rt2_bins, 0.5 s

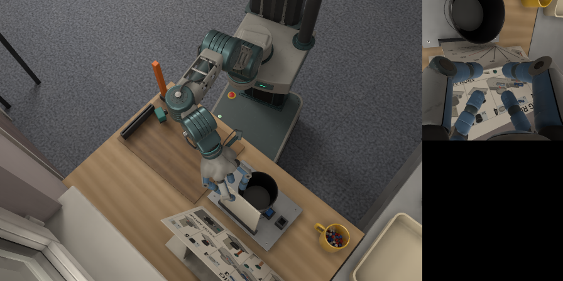R 665 194 315, 18 42 -89, 83 43 37, 45, tips 0 -32 157, 32 0 157, 0 32 158, -32 0 158. Base. Camera 967 345 1405, -34 -23 -91, -46 89 -5

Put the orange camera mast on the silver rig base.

0 79 65 133 71 106 146 182 128 128 128 128 128 128 128 128 128 128 128 128 128 128 128
